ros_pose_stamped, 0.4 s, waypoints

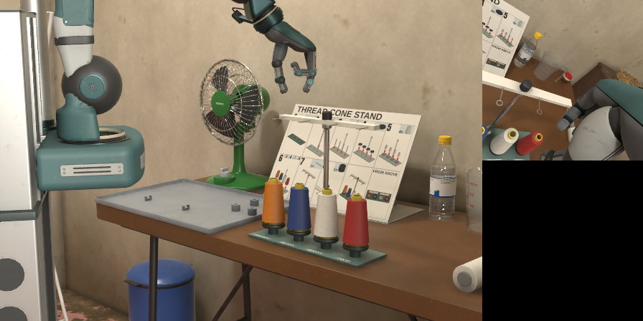R 472 37 1112, 1 1 -100, 100 4 1, 19, tips 15 23 124, 15 71 125, 6 43 74. Base. Camera 114 -1384 1233, 17 97 -19, 99 -17 0
pose: {position: {x: 0.4717, y: 0.0368, z: 1.1118}, orientation: {x: 0.692, y: 0.722, z: 0.006, w: 0.001}}
gripper: {position: 0.0190}
thumb: {thumb_x: 0.0154, thumb_y: 0.0229, thumb_z: 0.1243}
index: {index_x: 0.0152, index_y: 0.0705, index_z: 0.1252}
middle: {middle_x: 0.0064, middle_y: 0.0432, middle_z: 0.0739}
base: {forward: 0.0000, left: 0.0000, turn_left: 0.000}

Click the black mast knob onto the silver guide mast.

pose: {position: {x: 0.4566, y: 0.0202, z: 1.1050}, orientation: {x: 0.701, y: 0.713, z: 0.000, w: 0.000}}
gripper: {position: 0.0189}
thumb: {thumb_x: 0.0159, thumb_y: 0.0224, thumb_z: 0.1243}
index: {index_x: 0.0157, index_y: 0.0702, index_z: 0.1250}
middle: {middle_x: 0.0063, middle_y: 0.0440, middle_z: 0.0733}
